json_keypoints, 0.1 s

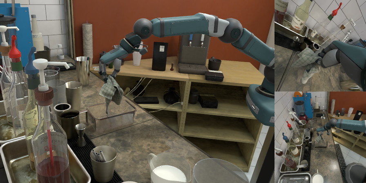R 751 299 1094, 8 2 -100, 93 37 8, 0, tips 21 41 124, 22 56 127, 7 48 124. Camera 501 1145 1445, 14 -90 -41, -98 -18 5
{"arm": {"points": [742.1, 296.4, 1213.7, 741.9, 295.5, 1093.3, 760.4, 302.8, 1094.9], "thumb": [20.9, 41.5, 123.7], "index": [21.8, 56.3, 127.1], "middle": [7.4, 48.1, 124.0]}}

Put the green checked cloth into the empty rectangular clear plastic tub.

{"arm": {"points": [744.2, 293.9, 1179.0, 743.6, 293.3, 1058.6, 762.2, 300.5, 1060.1], "thumb": [21.2, 79.5, 101.4], "index": [18.6, 23.5, 109.7], "middle": [4.7, 38.5, 118.3]}}
